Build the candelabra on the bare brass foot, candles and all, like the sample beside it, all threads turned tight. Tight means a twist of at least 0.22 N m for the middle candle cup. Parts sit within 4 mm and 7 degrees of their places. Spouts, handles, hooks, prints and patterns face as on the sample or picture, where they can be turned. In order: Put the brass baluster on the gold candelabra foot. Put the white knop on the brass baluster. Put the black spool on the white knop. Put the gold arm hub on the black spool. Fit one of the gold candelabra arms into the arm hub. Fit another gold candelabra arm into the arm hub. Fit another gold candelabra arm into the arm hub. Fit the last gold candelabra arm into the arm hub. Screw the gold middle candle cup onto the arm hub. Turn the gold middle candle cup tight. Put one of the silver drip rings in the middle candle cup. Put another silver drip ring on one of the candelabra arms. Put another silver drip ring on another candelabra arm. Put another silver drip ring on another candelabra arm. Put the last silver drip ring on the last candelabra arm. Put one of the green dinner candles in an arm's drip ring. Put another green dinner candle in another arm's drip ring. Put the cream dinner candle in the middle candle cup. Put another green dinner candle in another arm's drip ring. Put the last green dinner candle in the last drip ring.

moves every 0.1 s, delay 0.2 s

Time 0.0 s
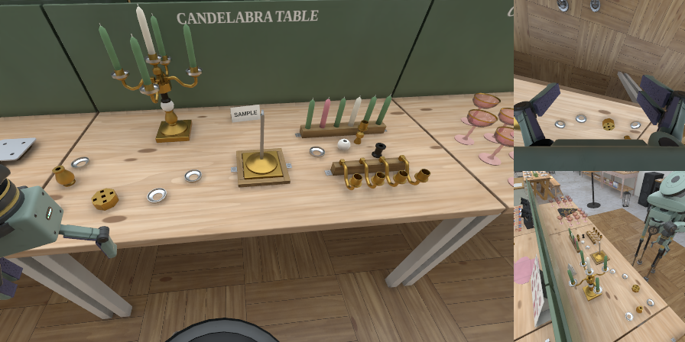C545 R426590286500600500407500464120e422548198

hold
R500497500
R500490500e500491500
R500482500e500482500
R500477500e500477500
R500479500e500479500
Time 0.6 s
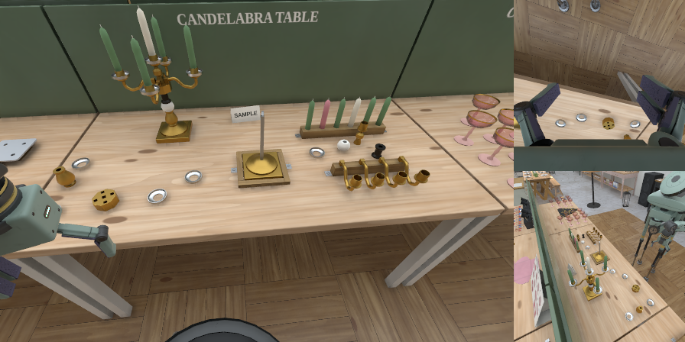C545 R426589286500600500407500464120e422549198

R500484500e500482500
hold
hold
hold
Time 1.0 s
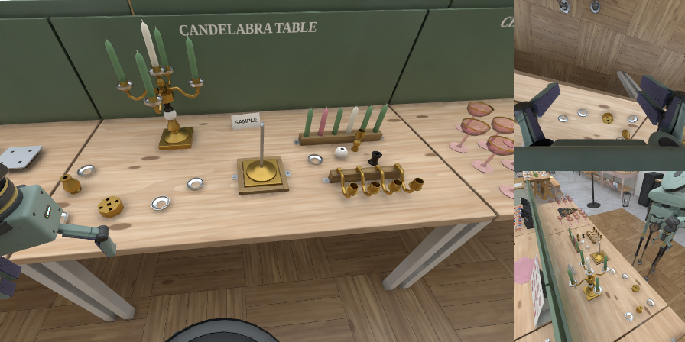C545 R426590286500600500407500464120e422548198

hold
R500499500
R499498501500500500460
R497491504501500500460
R492484509502499501460
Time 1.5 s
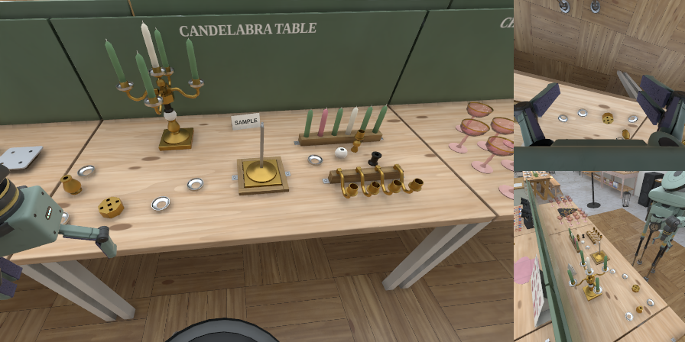C545 R426590286500600500407500464120e422548198

R480485523504497502460
R467490537506496503464e488494524
R460500545508495503500e486498527
R457508548509495504500e485503528
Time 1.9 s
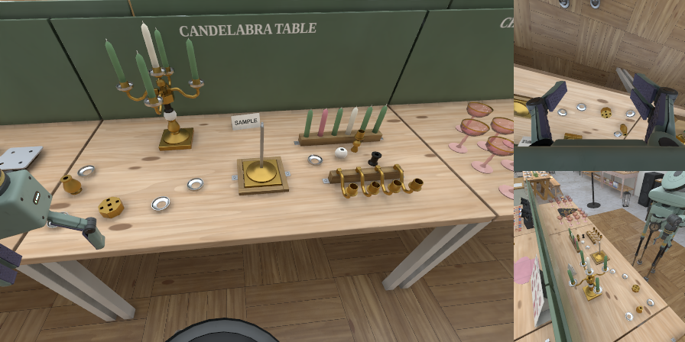C545 R422585291499600503407500462099e420546201

R458516547509495505500
R458522547509495505500
R459527546509494505500
R460530545509495505500
